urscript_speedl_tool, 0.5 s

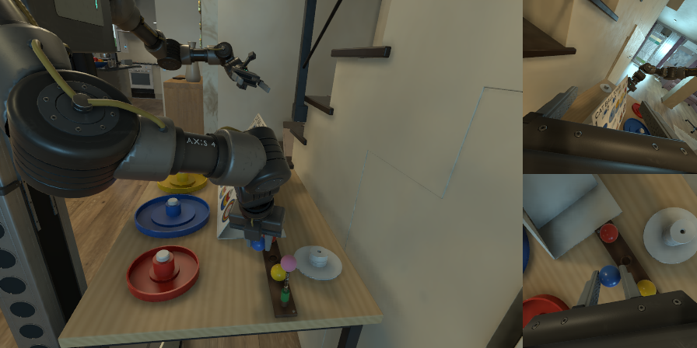R 19 398 510, 9 94 34, 97 0 -24, 34. L -20 97 1058, 44 23 -87, -84 -24 -49, 110. Camera 459, 3 40 92, 100 -6 0

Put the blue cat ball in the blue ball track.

speedl(in_tool([0.029, -0.229, -0.006, -0.05, 0.09, 0.13]), a=5) # right
rq_move(254) # right
speedl(in_tool([0.000, 0.000, 0.000, 0.00, 0.00, 0.00]), a=5) # left
rq_move(0) # left
